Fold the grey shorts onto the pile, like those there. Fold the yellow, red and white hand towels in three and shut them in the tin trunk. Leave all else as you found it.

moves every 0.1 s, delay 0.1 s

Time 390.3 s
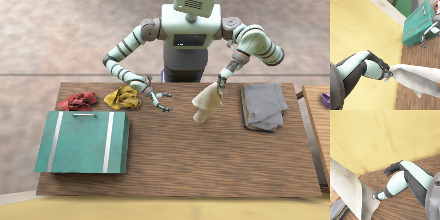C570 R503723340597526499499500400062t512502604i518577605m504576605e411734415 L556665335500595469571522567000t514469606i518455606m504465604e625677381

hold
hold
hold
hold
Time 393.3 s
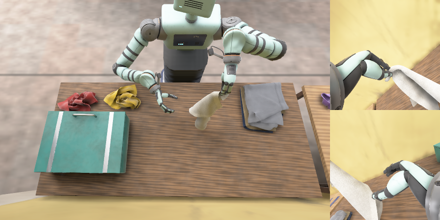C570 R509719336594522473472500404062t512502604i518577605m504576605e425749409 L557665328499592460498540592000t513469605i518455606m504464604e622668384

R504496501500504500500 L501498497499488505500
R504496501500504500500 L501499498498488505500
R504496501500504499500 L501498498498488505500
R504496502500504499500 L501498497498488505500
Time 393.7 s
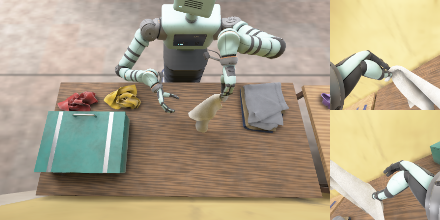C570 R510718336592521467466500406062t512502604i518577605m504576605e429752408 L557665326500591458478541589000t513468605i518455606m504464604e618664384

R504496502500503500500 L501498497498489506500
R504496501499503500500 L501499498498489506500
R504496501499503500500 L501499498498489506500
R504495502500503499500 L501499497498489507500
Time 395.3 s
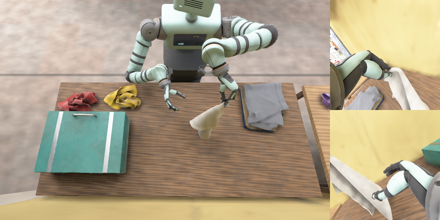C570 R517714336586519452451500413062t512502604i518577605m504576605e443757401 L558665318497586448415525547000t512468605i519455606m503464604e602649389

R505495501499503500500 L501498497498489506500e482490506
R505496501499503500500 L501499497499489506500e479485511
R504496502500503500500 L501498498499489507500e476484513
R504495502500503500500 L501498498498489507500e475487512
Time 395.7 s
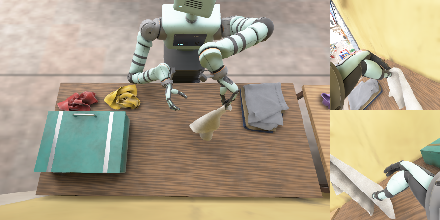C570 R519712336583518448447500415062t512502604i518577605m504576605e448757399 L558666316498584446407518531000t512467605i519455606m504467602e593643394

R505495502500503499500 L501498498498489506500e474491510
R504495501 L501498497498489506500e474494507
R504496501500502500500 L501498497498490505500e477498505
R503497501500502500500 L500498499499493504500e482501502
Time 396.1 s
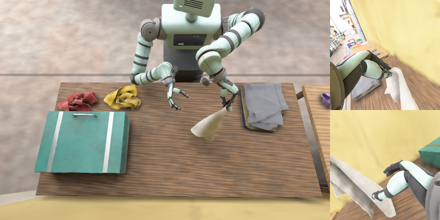C570 R520711336581518445444500417062t512502604i518577605m504576605e452758398 L559665314499583444401509514000t512467605i519455606m504467602e583640398

R503497501 L500498500499495503500m501506496
R502497502499501500500 L501499501499497502500e492502499
hold
hold
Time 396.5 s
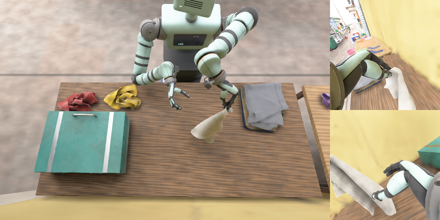C570 R521710336580517443442500419062t512502604i518577605m504576605e453758397 L559665313500582443400505507000t512467605i519455606m504467602e579639399

hold
R501499501
hold
hold
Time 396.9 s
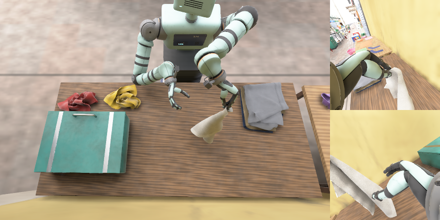C570 R521711336580517443442500419062t512502604i518577605m504576605e453758397 L559665313500582443400505507000t512467605i519455606m504467602e580639400

hold
hold
hold
hold
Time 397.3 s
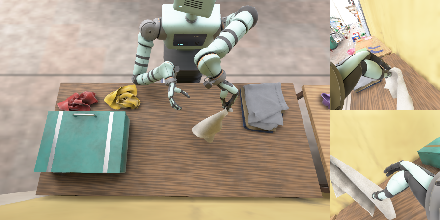C570 R521711336580517443442500419062t512502604i518577605m504576605e453758398 L559665313500582443400505507000t512467605i519455606m504467602e580639400

hold
hold
hold
hold
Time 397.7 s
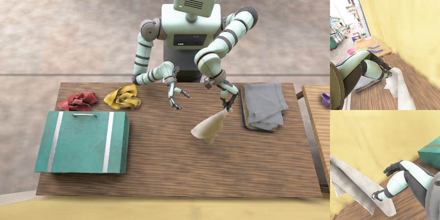C570 R521711336580517443442500419062t512502604i518577605m504576605e453758397 L559665313500582443400505507000t512467605i519455606m504467602e580639400

hold
hold
hold
hold
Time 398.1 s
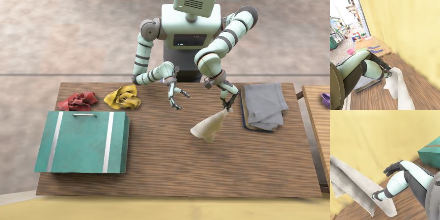C570 R521711336580517443442500419062t512502604i518577605m504576605e453758397 L559665313500582443400505507000t512467605i519455606m504467602e580639400

hold
hold
hold
hold
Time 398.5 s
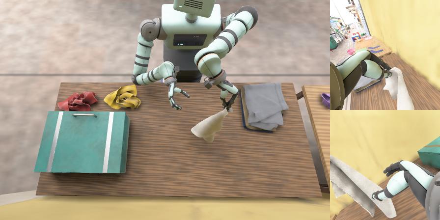C570 R521711336580517443442500419062t512502604i518577605m504576605e453758397 L559665313500582443400505507000t512467605i519455606m504467602e580639400

hold
hold
hold
hold
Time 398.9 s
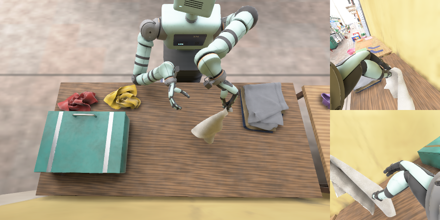C570 R521711336580517443442500419062t512502604i518577605m504576605e453758397 L559665313500582443400505507000t512467605i519455606m504467602e580639400

hold
hold
hold
hold
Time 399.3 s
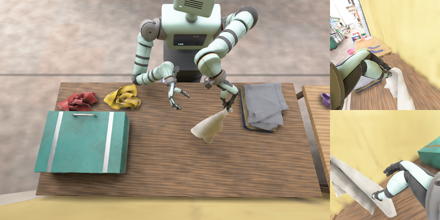C570 R521711336580517443442500419062t512502604i518577605m504576605e453758397 L559665313500582443400505507000t512467605i519455606m504467602e580639400

hold
hold
hold
hold
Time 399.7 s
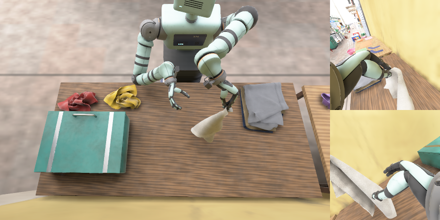C570 R521711336580517443442500419062t512502604i518577605m504576605e453758397 L559665313500582443400505507000t512467605i519455606m504467602e580639400

hold
hold
hold
hold
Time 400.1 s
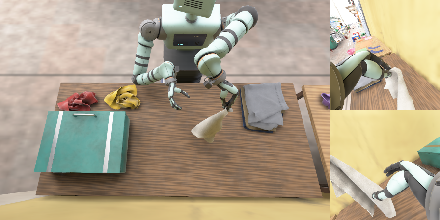C570 R521711336580517443442500419062t512502604i518577605m504576605e453758397 L559665313500582443400505507000t512467605i519455606m504467602e580639400

hold
hold
hold
hold
hold
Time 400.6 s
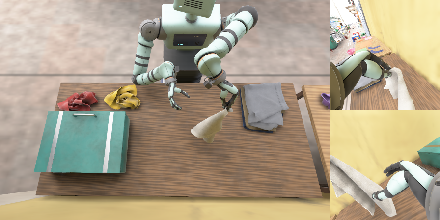C570 R521711336580517443442500419062t512502604i518577605m504576605e453758397 L559665313500582443400505507000t512467605i519455606m504467602e580639400

hold
hold
hold
hold
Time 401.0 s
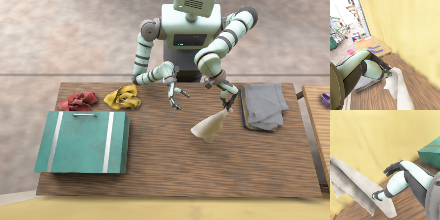C570 R521711336580517443442500419062t512502604i518577605m504576605e453758397 L559665313500582443400505507000t512467605i519455606m504467602e580639400

hold
hold
hold
hold
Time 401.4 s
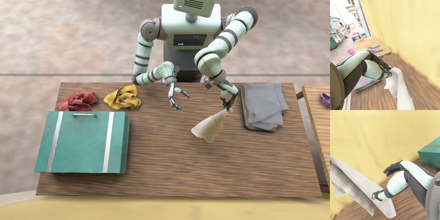C570 R521711336580517443442500419062t512502604i518577605m504576605e453758397 L559665313500582443400505507000t512467605i519455606m504467602e580639400

hold
hold
R498498501501498502500t500504500i500496500m500497500 L501497503501504498500
R495498500501496503500t500505500i500495500m500495500 L501496505502507496500
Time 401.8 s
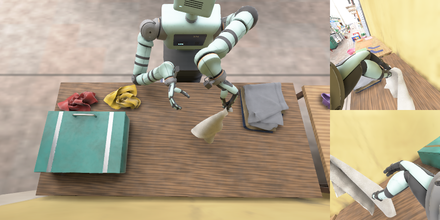C570 R520711336581519444443500418061t512502604i518576605m504576605e452758397 L559665313500582443401506510000t512467605i519455606m504467602e580639400

R492497501501494504500t500505500i500495500m500495500 L500496508502510495500
R490497501502492505500t500505500i500495500m500495500 L500496509502513494500
R489497501502492506500t500505500i500495500m500495500 L501495510503513493500
R490498501501492506500i500497500m500499500 L500495510503513493500
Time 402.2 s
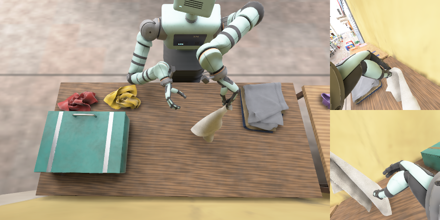C570 R517710336584525452451499413050t513508604i518570605m504570605e446755397 L558664316498584446404514525000t512467605i519455606m504468602e585637402

R491498501501492506500t501515498i500490499m500495499 L500496510503514493500
R490497501502492506500t500503500i500498500m500499500 L500496510503514493500
R491497501502492505500t500499500i500501500e477482502 L500495511503513493500e518500501
R491497501502492505500e479483503 L500495511503513494500e520503498
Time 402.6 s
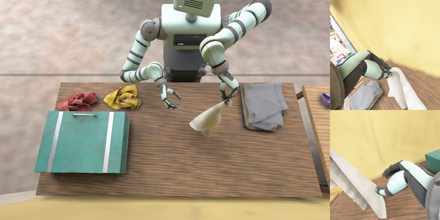C570 R512710336587534465463497407039t513515604i518565605m504567605e433746398 L558663321497587451415524547000t512467605i519455606m504468602e594635405

R491498501502492506500 L500496511503513494500e520503498
R491498501502491506500 L500496511503513493500
R491497501502492506500t500499500 L500496512503513493500
R492498502501492506500 L499496512503513493500e517505498
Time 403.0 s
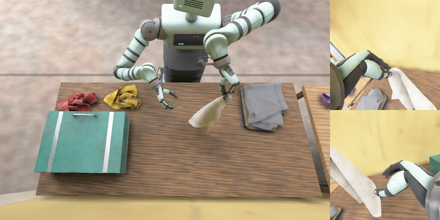C570 R508710337587543477476497403043t513512604i518567605m504568605e426739400 L557662325497589455429530564000t513467605i519455606m504468602e602635406

R492498502501492505500 L499496512502514493500e519508495
R492498501502492505500 L500496512503514493500e517507497
R493497501502492506500 L500496513503513494500
R493497502502492506500 L499496513503513494500
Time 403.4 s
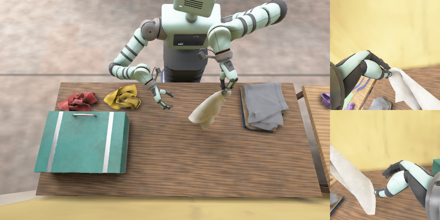C570 R504710337586550489488498401043t513511604i518567605m504568605e421734401 L557661330498591459447534578000t513467605i519455606m504468602e610637405

R493498502502492506500 L499496514503513493500
R492498502501492506500 L498497514503514493500
R493498502499493506500 L498497513503514494500
R494498502497494507500 L499497514503514495500
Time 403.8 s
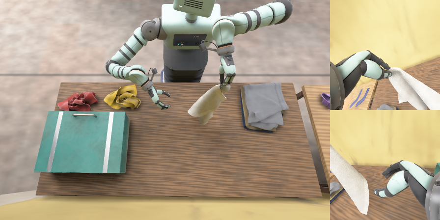C570 R500710338581558499500499400043t513511604i518567605m504568605e419729401 L556660336499593463469535588000t513467605i518455606m504469602e615638407

R494498502496494507500 L499497515503514496500
R493499503496494507500 L499496516503514497500
R493500504496495507500 L497496518503515497500
R494500504495495507500 L496497519503515497500
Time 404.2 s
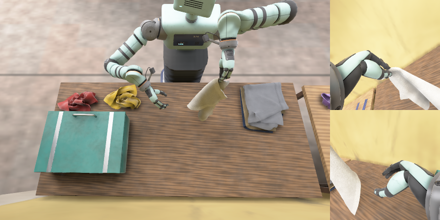C570 R497711339575567503509494401043t513511604i518567605m504568605e417727402 L554659343497595467491532594000t513467605i518455606m504469602e622641408

R494500504495495507500 L497497518503515496500
R493501504496495507500 L497497518503515496500
R493501504496494507500 L496497519504514497500
R494501505495494506500 L495497520504514496500
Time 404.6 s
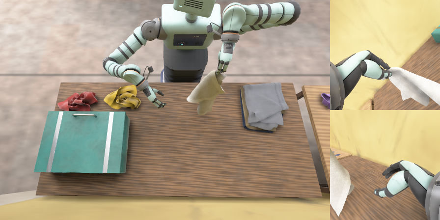C570 R493712340567574504518488402043t513511604i518567605m504568605e416726403 L553659351496596473514528595000t513467605i518455606m504469601e626643409

R494501505495495506500 L495497520503515496500
R494502505495495507500 L495497519503515497500
R495502505496495507500 L496497518503514497500
R495502505496494507500e501502500 L496497518503515496500
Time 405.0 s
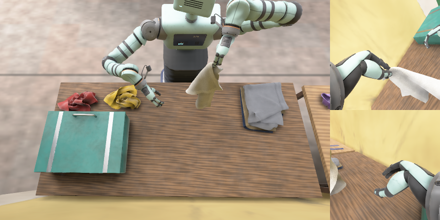C570 R491714342560580503526484405043t513511604i518567605m504568605e415726405 L550658358496597477534523591000t514467605i518455606m504470601e628644409

R495503505495494507500 L495497518503515496500
R495503505495495507500 L495497517504514496500
R495503506496495507500 L495498516504514496500m500503498
R496502506496495506500 L496498514503514497500
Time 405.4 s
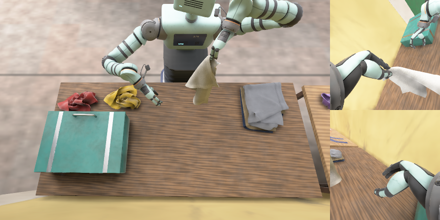C570 R488716344551586502536481409043t513511604i518567605m504568605e414726406 L548657365498598482555516582000t514467605i518455606m504470601e629645409

R498501504497497504500 L498498509502509498500
hold
hold
R501498501
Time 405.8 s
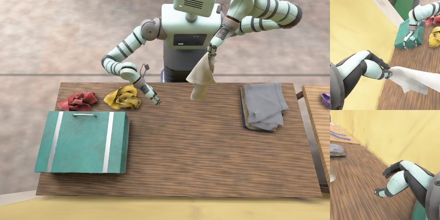C570 R487717345547588501540480411043t513511604i518567605m504568605e413726407 L547657368499599485563513576000t514467605i518455606m504470601e629645408

hold
hold
hold
hold
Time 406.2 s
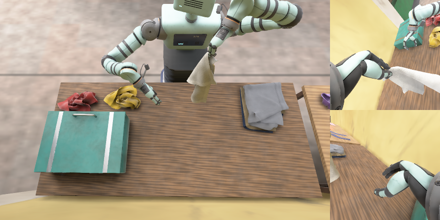C570 R487717345547588501540480411043t513511604i518567605m504568605e413726407 L547657368499599485563513576000t514467605i518455606m504470601e629645408

R499501503498497503500 L498498506501506499500
R497503505496494506500 L496499510502511497500
R496503506496492508500 L496502512503510498500
R497504507496490510500 L497506512503506499500
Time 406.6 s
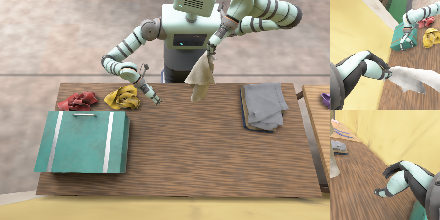C570 R485718346540592500549479415043t513511604i518567605m504568605e413725407 L546658371500599487572509569000t514467605i518454606m504470601e629646407

R497506508496489510500 L497510511502504500500
R498506508497489510500 L497513509502504500500
R499506507497489510500 L498515507502504500500
R500505505497490509500 L498516504502503500500
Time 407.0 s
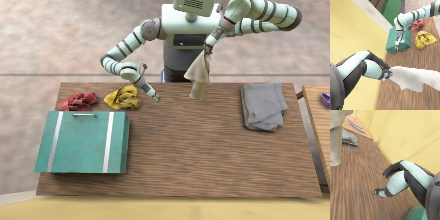C570 R484722349525597501565484426043t513511604i518567605m504568605e413724407 L544664375500600490576507565000t514467605i518454606m504471601e630648405

R501505505498492506500 L498516499500501500500
R501506505499494503500 L498517494498499500500
R501506504499496502500e504508499 L498517488497498500500
R502505504499496502500 L499518483496498500500
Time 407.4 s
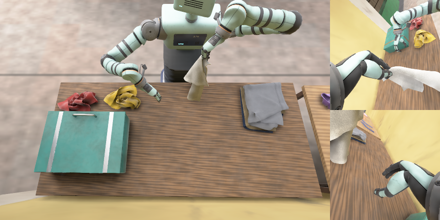C570 R484725350519598501572487432043t513511604i518567605m504568605e413724406 L543671373500599489576507565000t514467605i518454606m504471601e631650404

R502505504499495502500 L499519479496499500500
R503505504499495502500 L499520475497499501500
R503505503499495503500 L499521472497498501500
R503505503500495503500 L499522470496498500500
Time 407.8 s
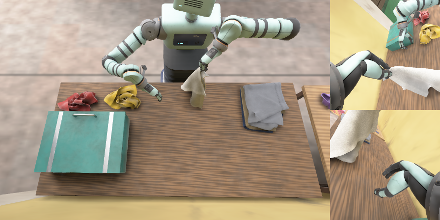C570 R484728351515599500578489439043t513511604i518567605m504568605e414727406 L542682360500599484574511566000t514467605i518454606m504471601e631656398

R502504503500495502500 L499522469496499500500
R502504503499496502500 L499522469496499501500e497514487
R503505503499496502500 L500521470496498501500
R504504504499495502500 L500521470496498500500
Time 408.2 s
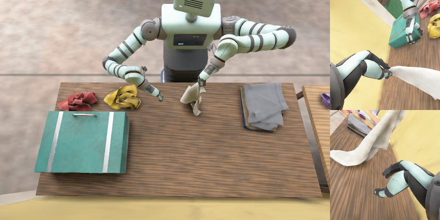C570 R485731352512599501583491444043t513511604i518567605m504568605e415728405 L541692346500598479572515567000t514467605i518454606m504471601e629662392

R503503504499495502500 L500521471496498500500
R503504503499496502500 L501521474497498501500
R503504503500496502500 L501521476497499501500
R504503503500496502500 L501521477496499501500
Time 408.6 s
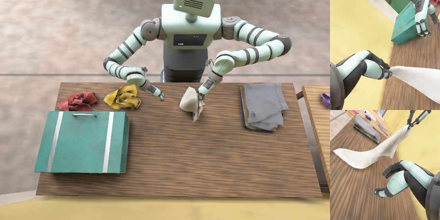C570 R486733353509600500587493450043t513511604i518567605m504568605e416729405 L541702333500597474571518568000t514467605i518454606m504471601e627668386

R504503503500497502500 L501521477496499501500
R504503503500497502500 L501521477496498500500
R504503502499497501500 L500521478496498500500
R505504502499497501500 L500521478497499501500
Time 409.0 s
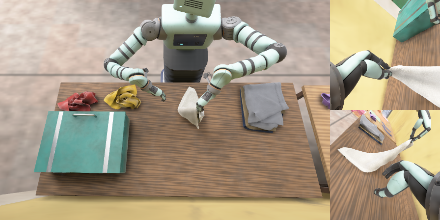C570 R488735354506600500589495455043t513511604i518567605m504568605e417729404 L541712322500595469569522569000t514467605i518454606m504471601e625676382

R505504503500497502500 L501521478497499501500
R506503503500497502500 L501521477496498501500
R506502503500497501500 L501521478496498501500
R506503503500497501500 L501522478496499501500
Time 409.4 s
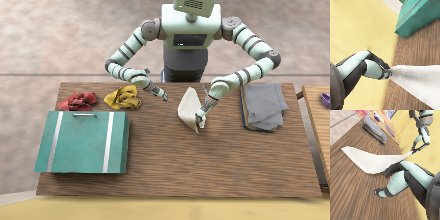C570 R490737355504600500591497459043t513511604i518567605m504568605e418730403 L541722311499594465567526569000t514466605i518454607m504471601e622684378

R506503503500497502500 L500522478496499500500
R506502503500497502500 L500521478496498500500
R506502502500497501500 L501520480497498501500
R506502502500497501500 L501518482497499501500e490514494
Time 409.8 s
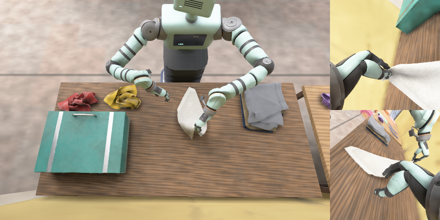C570 R492739355501600501593499463043t513511604i518567605m504568605e420730401 L541733301500592461566530569000t514466605i518454607m504471601e618692375

R505501502 L501514485
R503500502499499501500 L501509490498499500500
L500504496
hold
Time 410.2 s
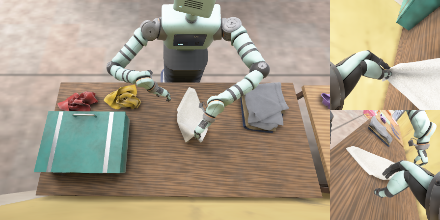C570 R494740355500600500594500465043t513511604i518567605m504568605e420731400 L541738296500591459565532569000t514466605i518454607m504471601e616695373

hold
hold
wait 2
R506501504500504500500t500501500i500499500e505506499
R512504507500508500500t501510499i500494499m500497499
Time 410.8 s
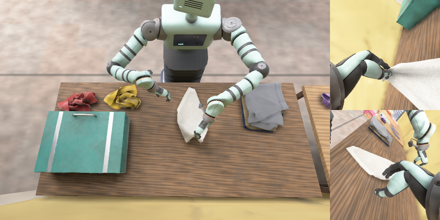C570 R494740356500600500593500463043t513512604i518567605m504568605e421732400 L541738296500591458565532569000t514466605i518454607m504471601e616695373

R517506510500511500500t500502500i500498500m500498500
R520508512500513500500t500508500i500495500m500496500
R521509513500515500500t501518496i500488498m500493499
R520509513500515500500t500498500i500500501m500499500
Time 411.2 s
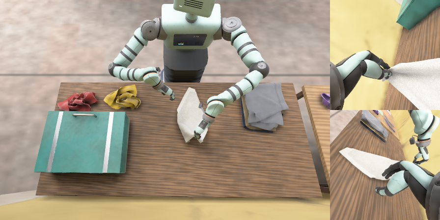C570 R503745360499600500584501445028t513521604i518560605m504563605e423733399 L541738296500591458565532569000t514466605i518454607m504471601e616695373

R520509512500515499500i500504501
R520509512500515499500i500507501
R521510513500515500500e517507489
R521510513500514500500e519508488
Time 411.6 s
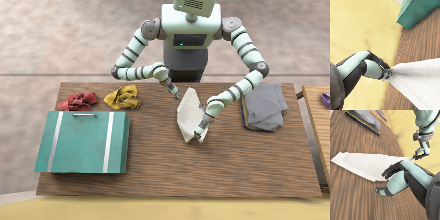C570 R511749365500600500569500428036t513515604i518564605m504564605e429735394 L541738296500591458565532569000t514466605i518454607m504471601e616695373

R520511514500514500500e520506487
R519510514500515500500e522504487
R520510513500515500500
R520511513500515499500
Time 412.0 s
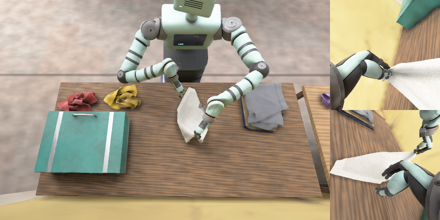C570 R520755370500600500551500414037t513515604i518564605m504564605e438737388 L541738296500591458565532569000t514466605i518454607m504471601e616695373

R520511514500515499500
R522511516500515500500
R523511517500515500500
R524511517501515500500
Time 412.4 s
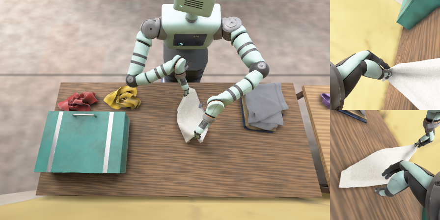C570 R530761377500600500531500405037t513515604i518564605m504564605e453737382 L541738296500591459565532569000t514466605i518454607m504471601e616695373

R523511517501515500500
R520511516500515500500e537482485
R514510512500512499500e527484490
R511509510501509499500e522473489
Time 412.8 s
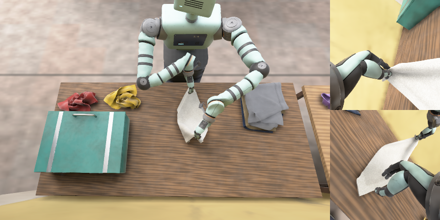C570 R538767382500600500510500401037t513515604i518564605m504564605e469730375 L541738296500591458565532569000t514466605i518454607m504471601e616695373

R508509509501508500500e532425480
R502511502501507500500e523442487
R499514498500505499500e498507501
R498516500e491532505
